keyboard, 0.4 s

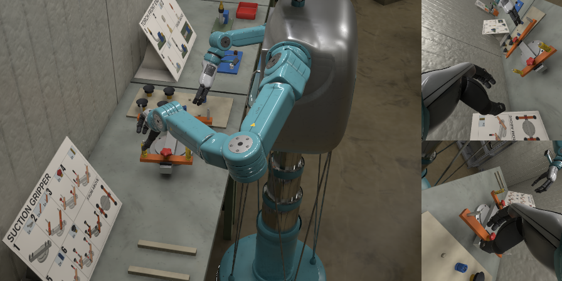R -33 1187 1721, -39 92 6, -17 -1 -99, 39, tips 15 20 125, 24 74 126, 6 74 125. L -188 1046 1302, -42 91 6, 19 15 -97, 52, tips 16 -13 125, 24 -80 125, 6 -80 125. Base. Camera 2167, 1 63 78, 100 -1 0

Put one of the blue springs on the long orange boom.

R> d8 f18 w90 e10 j1 x1
